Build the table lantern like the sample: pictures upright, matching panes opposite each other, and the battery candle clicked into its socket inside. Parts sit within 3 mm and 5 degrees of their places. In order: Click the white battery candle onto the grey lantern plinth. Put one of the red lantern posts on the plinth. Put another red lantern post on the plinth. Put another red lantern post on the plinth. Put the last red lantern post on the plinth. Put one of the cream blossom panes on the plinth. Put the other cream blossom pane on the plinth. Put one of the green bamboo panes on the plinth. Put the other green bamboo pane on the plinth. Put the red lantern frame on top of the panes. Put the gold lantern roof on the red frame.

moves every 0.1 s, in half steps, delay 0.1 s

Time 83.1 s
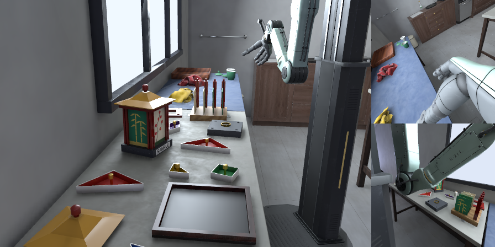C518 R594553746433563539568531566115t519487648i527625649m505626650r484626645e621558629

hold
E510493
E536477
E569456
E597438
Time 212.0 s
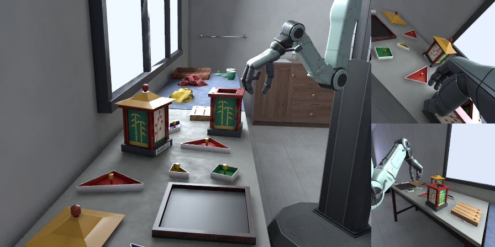C518 R572568574496600501401496485036t519528649i531583650m508584650r487548580e662563618

B500500566
B500500565
B500500565
B500500563
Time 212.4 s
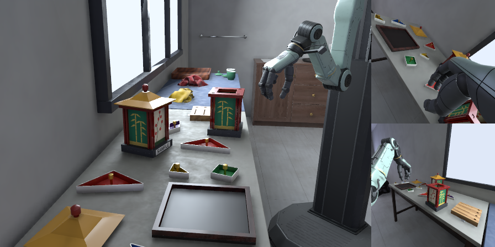C518 R584568555496600500405496468036t519528649i531583650m508584650r487548580e664563615

B500500560
B500500556
B500500552
B500500547
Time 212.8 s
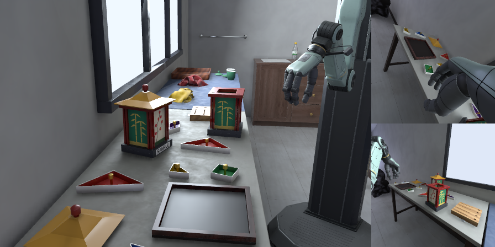C518 R600568538496600500413496451036t519528649i531583650m508584650r487548580e667563611

B500500542
B500500536
R498500501 B500500529
B500500522
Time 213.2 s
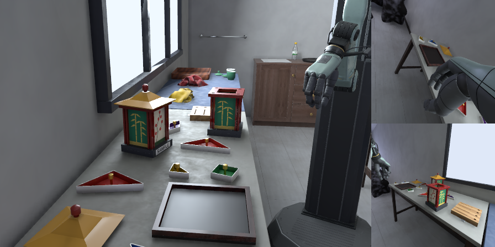C518 R613568527496600499421496439036t519528649i531583650m508584650r487548580e670563610

B500500516
R498500501 B500500509
B501500502
B505500500
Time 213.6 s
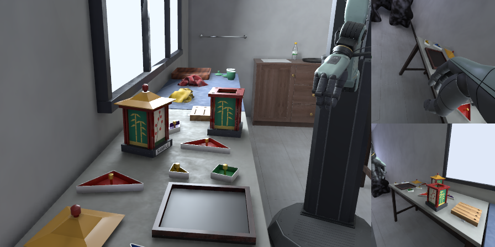C518 R619568524496600499424496435036t519528649i531583650m508584650r487548580e671563609

B511500499
B518500500
B524500500
B530500500
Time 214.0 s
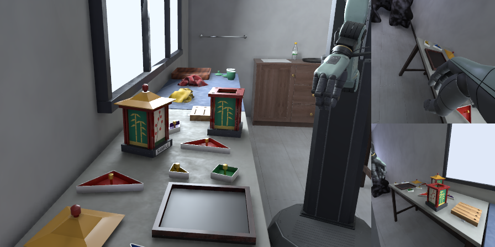C518 R616567521496600499424496435036t519528649i531583650m508584650r487548580e669563605

B535500500
B540500501
B544500501
B549500501
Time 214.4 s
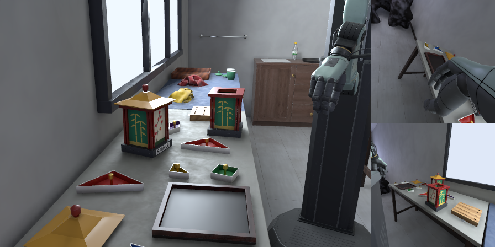C518 R609567507496600499424496435036t519528649i531583650m508584650r487548580e662563592

B553500501
B556500501
B558500500
B560500500
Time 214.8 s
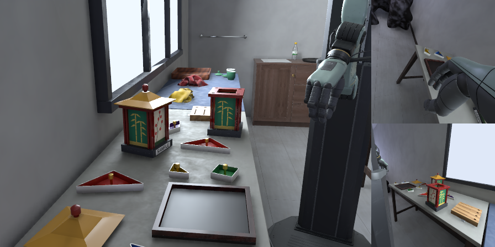C518 R598568486496600499424496435036t519528649i531583650m508584650r487548580e651563571

B562500501
B563500501
B564500501
R500500500 B563500501
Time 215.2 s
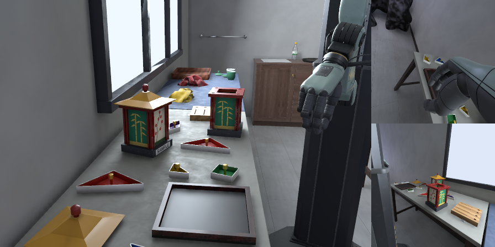C518 R583568458496600499424496435036t519528649i531583650m508584650r487548580e634563540

B562500501
B560500501
B558500501
B555500500
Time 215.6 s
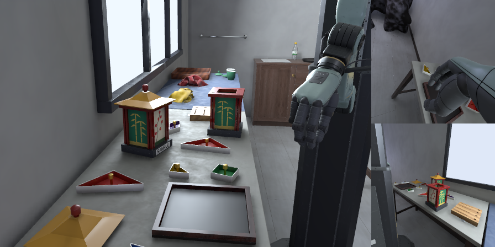C518 R572568437496600499424497435036t519528649i531583650m508584650r487548580e624563522

B552500500
B548500501
B544500501
B539500500
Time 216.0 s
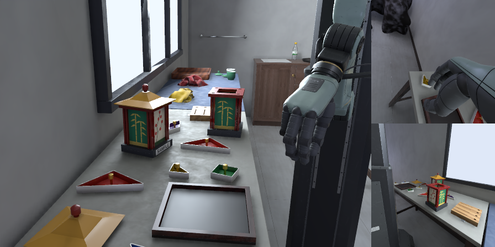C518 R561568416496600499424497435036t519528649i531583650m508584650r487548580e613563501

B534500500
B528500500
B523500500
B517500500
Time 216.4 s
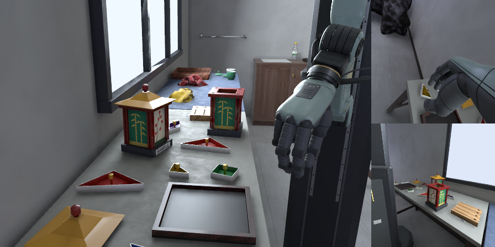C518 R554568402496600499424497435036t519528649i531583650m508584650r487548580e606563488

B510500500
B504500500
hold
hold
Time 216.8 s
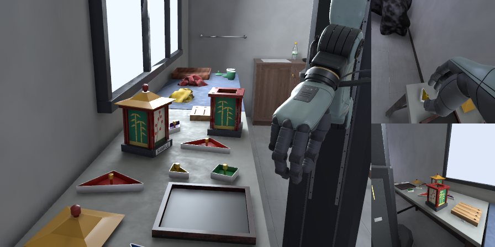C518 R552568397496600499424497435036t519528649i531583650m508584650r487548580e603563483

hold
hold
R492484502501500502500
R483466507504500503500
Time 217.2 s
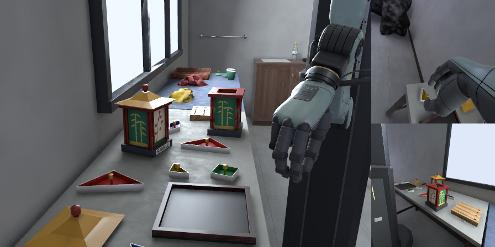C518 R552567398496600499424497435036t519528649i531583650m508584650r487548580e603563482

R461462512504500503500
R436468516506498503500
R417482520507498505500
R405496522507500505500
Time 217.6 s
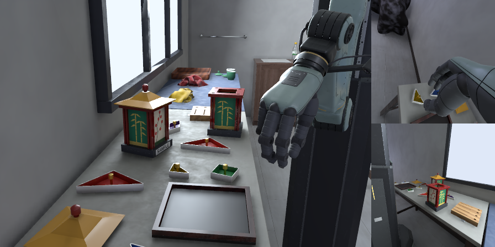C518 R543560400494600502425497434036t519528649i531583650m508584650r487548580e599563476

R403510523507500505500
R405520522506498506500
R405530522507498508500
R405534522507500508500
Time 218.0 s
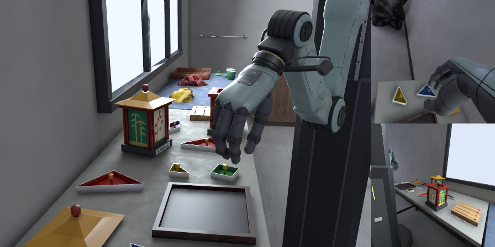C518 R521562405491599507426498433036t519528649i531583650m508584650r487548580e591561472

R406538519507500508500
R406540519507498508500
R408544518507498508500
R408544515507498508500
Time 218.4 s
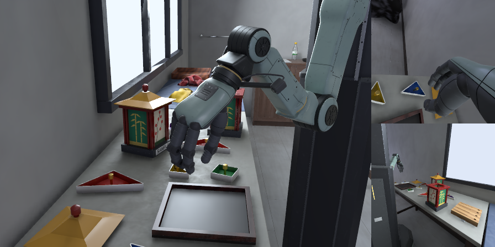C518 R497571411486598513427498432036t519528649i531583650m508584650r487548580e582559471

R408544515507498508500
R408544515507498508500
R410546514507498508500
R409546517507498508500
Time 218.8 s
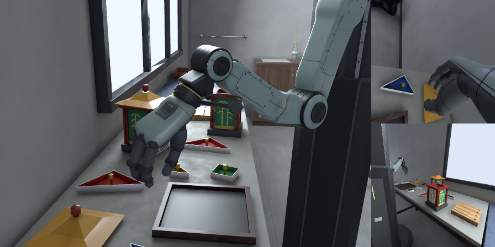C518 R479580414482597517428499431036t519528649i531583650m508584650r487548580e575557469

R410544519507498508500
R410544519507498508500
R409542522507498508500
R409540524507498508500
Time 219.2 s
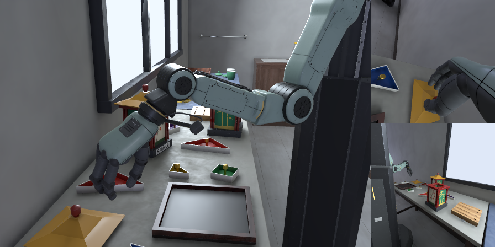C518 R458589419478595522429500430036t519528649i531583650m508584650r487548580e564553467

R412538527507498508500
R419534530507498508500
R434528529504500507500
R451522519503500505500
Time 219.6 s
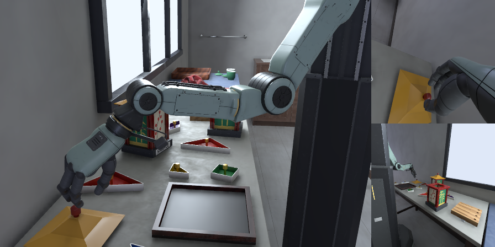C518 R438598426474592527429501429036t519528649i531583650m508584650r487548580e551545466

R475512509
hold
hold
hold
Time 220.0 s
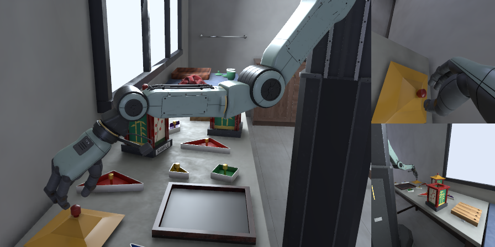C518 R431600429472592529429500429036t519528649i531583650m508584650r487548580e546542466

hold
hold
hold
R499500498
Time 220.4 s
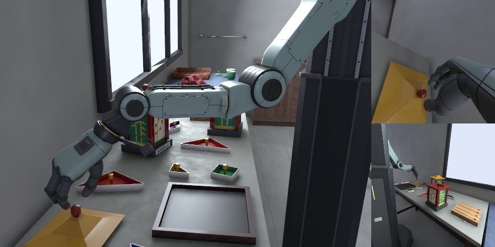C518 R431601428472592529429500429036t519528649i531583650m508584650r487548580e546542466

hold
hold
hold
R501518502501498502500
R503536501
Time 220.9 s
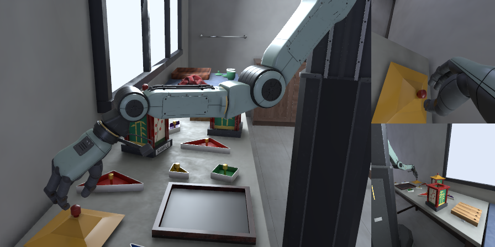C518 R431601428472592529429500429036t519528649i531583650m508584650r487548580e546542466

R503542501
R500536500
R500522500
hold
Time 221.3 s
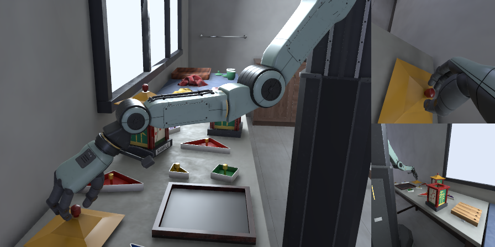C518 R431610429471591529430500429036t519528649i531583650m508584650r487548580e546541466

hold
hold
hold
hold
R500500500500514500500
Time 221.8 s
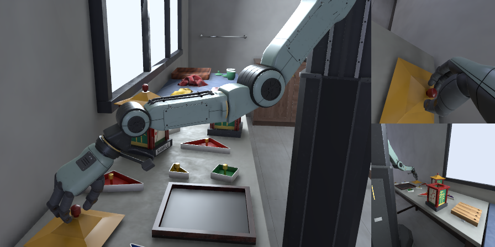C518 R431610428471591529430500429036t519528649i531583650m508584650r487548580e546541466

R499500498500526500500
R498498496500530500500
R497498499500532500500
R497500499500532500500
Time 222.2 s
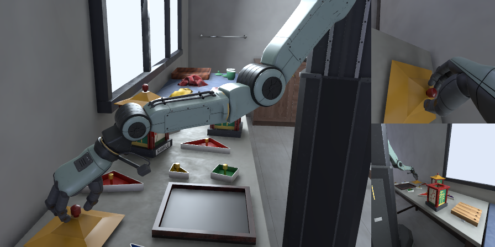C518 R431609429477591533418500443036t519528649i531583650m508584650r487548580e545540463

R499500498500532500500
R499498498500532500500
R498500496500528500500
R497498499500516500500
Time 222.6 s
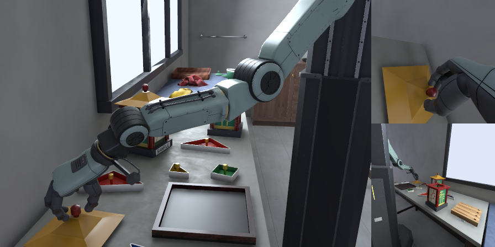C518 R431610428486592538406500465036t519528649i531583650m508584650r487548580e542536458

hold
hold
hold
hold
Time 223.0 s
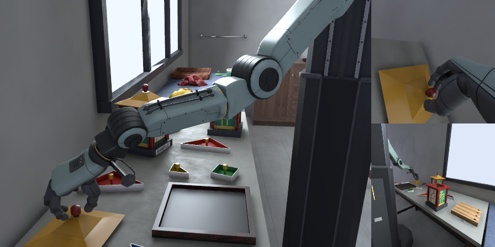C518 R431609429487592538405500469036t519528649i531583650m508584650r487548580e540534456

R501504497502502499500t500502500i500497500m500497500
R501506497t500505500i500494500m500494500
Ri500494500m500494500
Rt500505500i500494500m500494500
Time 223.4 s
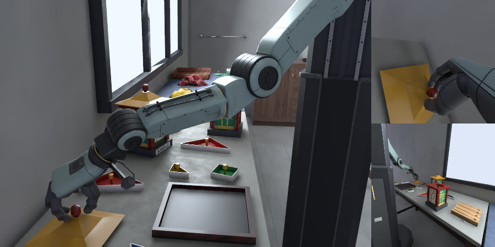C518 R431610428488591539405500470027t519532649i531579650m508578650r487548580e540533455

Rt500504500i500493500m500494500
Rt500504500i499493499m500494499
Rt500504500i499492499m500494499
Rt500499500i500493500m500499500
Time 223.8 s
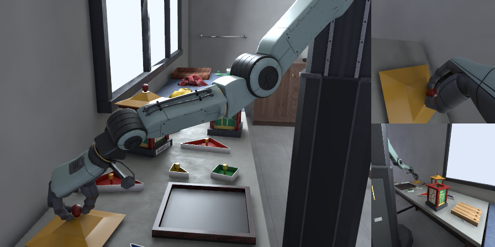C518 R431610428488591539405500470018t519535649i531572650m508572650r487548580e540533455

Ri500494500
Ri500495499
Rt501511498i499496498m500496498r500500499
Rt502518496i498495497m500493497r500500497
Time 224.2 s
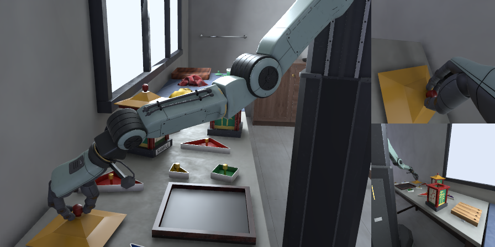C518 R431610428488591539405500470018t519533649i531568650m508571650r487548579e540533455

Rt502522494i498492497m500492497r500500496
Rr500500496
Rr500500497
R500498500m499491496r500500497
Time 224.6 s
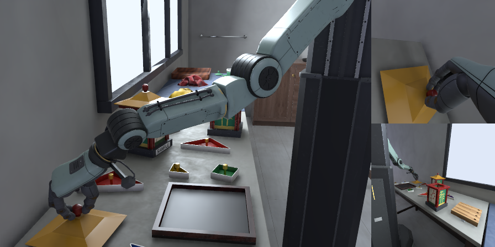C518 R431610428488591539405500470015t519536649i531568650m509571650r487548575e540533455

R501482502r500501497
R503464505
R512450518501504502500t501518495r500501497
R524444532501508502500
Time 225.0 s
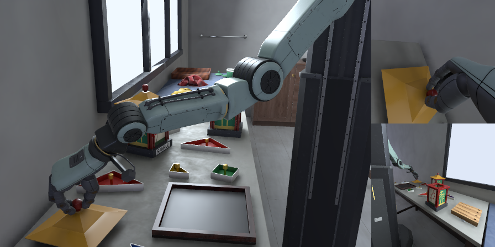C518 R432603430488591539404500471014t520536649i531568650m508571650r487549571e544537458

R536446546500512500500r500501497
R543452559500516500500
R550460566502518499500
R554462575502520499500r500501499
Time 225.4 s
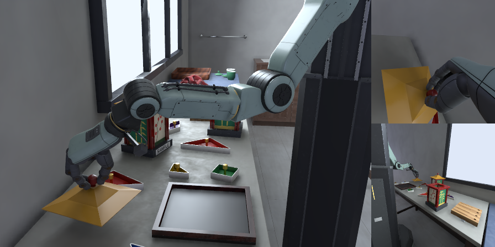C518 R440594440491591539402499480014t520536649i531568650m508571650r487550568e551544463

R558464582502522499500
R562466585502522499500
R562468585502522499500
R562472585502522499500
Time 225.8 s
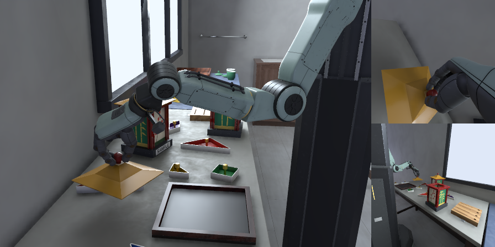C518 R455586461498592540400499497014t520536649i531568650m508571650r487551568e565554472

R560472586502522499500
R560470586502522499500
R562470585502522499500
R563470587501522497500
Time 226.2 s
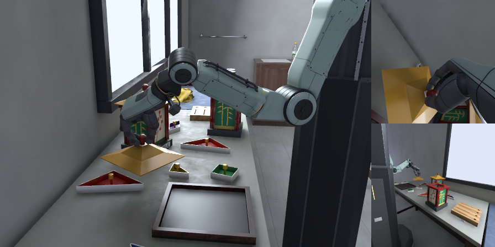C518 R467580477503592540401498511014t520536649i531568650m508571650r487551568e572557477

R560470586501522497500
R560468586502522499500
R560468586502522499500
R560468586502522499500
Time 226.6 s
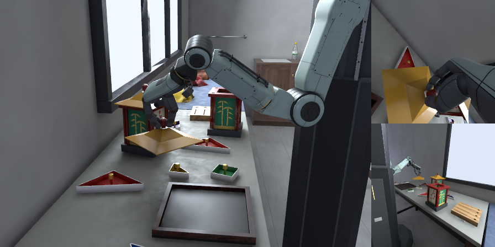C518 R483573499510592538404499529014t520536649i531568650m508571650r487551568e582561484

R560468586504522498500
R560466586504522498500
R558468587502522499500
R556470590502522499500
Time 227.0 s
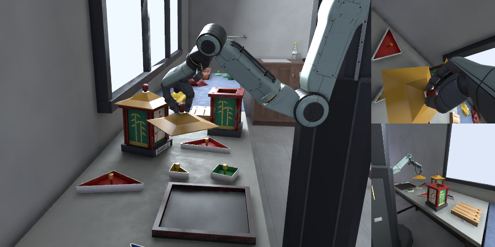C518 R495567515516592537409499542014t520536649i531568650m508571650r487551568e585561486

R554472591502522499500
R551472595502522499500
R550474596502522499500
R546476598502522499500
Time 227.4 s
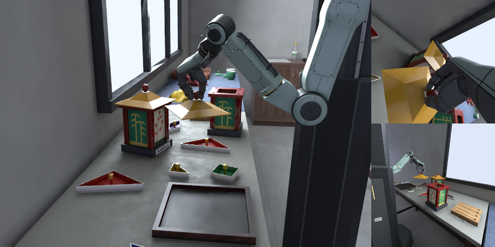C518 R509560538522592533418499558014t520536649i531568650m508571650r487551568e587562491

R546478598502520499500
R544478599502520499500
R543478602502522499500
R542480602503522501500
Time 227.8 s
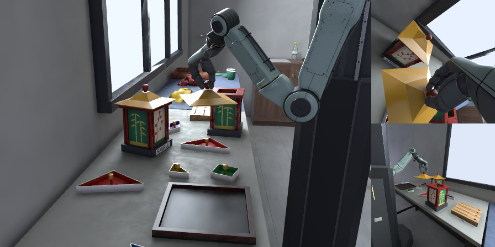C518 R518556557526592529427499568014t520536649i531568650m508571650r487551568e585561496

R542482602503522501500
R542482602502522499500
R540482603502522499500
R540484603503520501500
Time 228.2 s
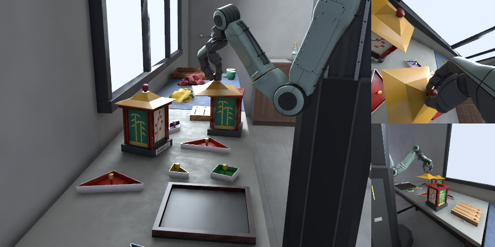C518 R528552582531592523441499581014t520536649i531568650m508571650r487551568e580558508

R541486605503520501500
R541488605502522499500
R541494605502522499500
R540502603503520501500
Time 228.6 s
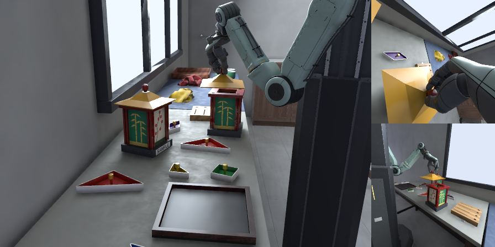C518 R536550601534592519453500588014t520536649i531568650m508571650r487551568e577555517

R538510595503518501500
R530520577503516501500t500517495i498493497m500490495
R521530555502512499500
R511534528502506499500
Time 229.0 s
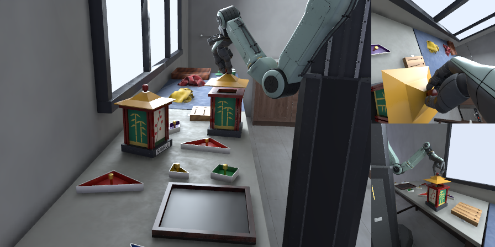C518 R544555621536592513466500594014t520536649i531568650m509571650r487551568e577551528

R502526508
R498514501
R500502500503500501500
hold
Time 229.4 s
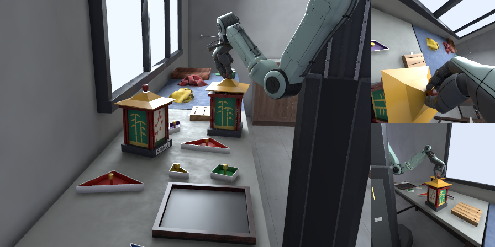C518 R544559622537592514466499594014t520536649i531568650m509571650r487551568e578551527

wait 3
R500498500
hold
R501496502
hold
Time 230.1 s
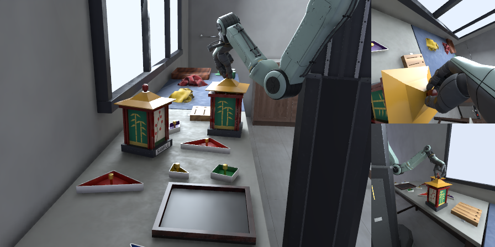C518 R545559622536592515466498594014t520536649i531568650m509571650r487551568e579551527

R500498500
hold
R497500499499498498500
R496502500497496499500
R496502500498494501500
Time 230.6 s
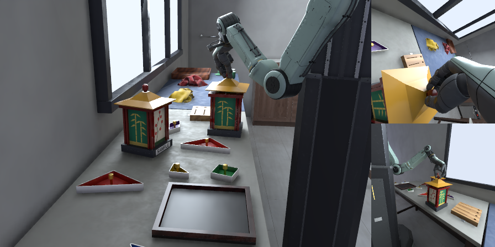C518 R544559622537592515466499594014t520536649i531568650m509571650r487551568e578551527

R496502500497494499500
R497506499
R500510500
R502514499
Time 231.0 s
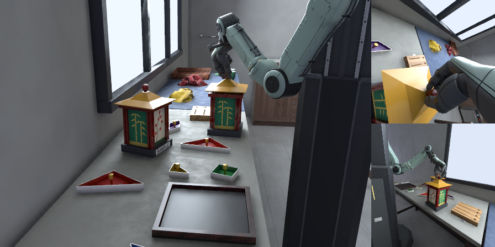C518 R543561623537592514462501593014t520536649i531568650m509571650r487551568e579551527

R501512497
R499508498t499518495i499494498
R500502500
hold
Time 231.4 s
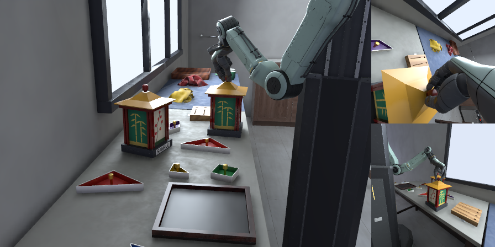C518 R543563622536592514463501593014t519536649i531568650m509571650r487551568e579552527

hold
Rt500511497i499496499m499494497
Rt500502500i500499500m500499500
Rt500499500i500501500m500501500
R500500500
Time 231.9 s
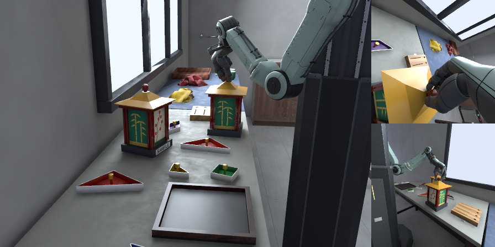C518 R543563623536592514462500593016t519535649i531569650m508572650r487551568e579552527

Rt500499500i500501500m500501500
R500496500i500501500
R500480500t500496500i500505500m500504500
R499462498t500493499i500511499m500509499r500498505
R493450490t500492500i500513500m500511500r500499506
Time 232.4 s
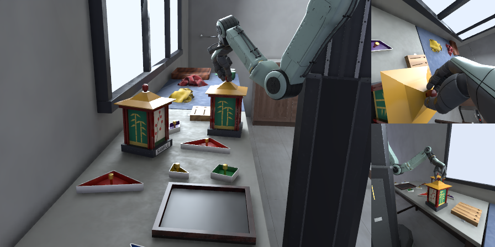C518 R543561623536592514462501593021t519533649i531571650m509574650r487551568e579551527

R483446477t500491500i500513500m500511500r500499506
R464458454t500491500i500511500m500510500r500499506
R449472434t500490500i500511500m500510500r500499506
R441480425t500489500i500511500m500510500r500499504
